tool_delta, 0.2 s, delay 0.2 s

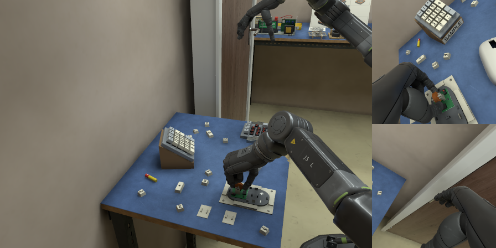R 236 255 1032, 0 100 0, -89 -1 45, 96, tips 15 -12 123, 21 106 124, 4 106 125, -13 107 122, -28 104 102. L 112 524 570, 0 100 0, 94 0 -33, 8, tips 15 -31 124, 15 -63 125, 7 -45 63, -11 -43 56, -22 -41 51. Base. Camera 560, -3 50 86, 100 5 0

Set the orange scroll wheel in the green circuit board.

R500500500500500500500 L500500503500500500492t501492498i501508498m500500500r500500500l501501501 B500500500
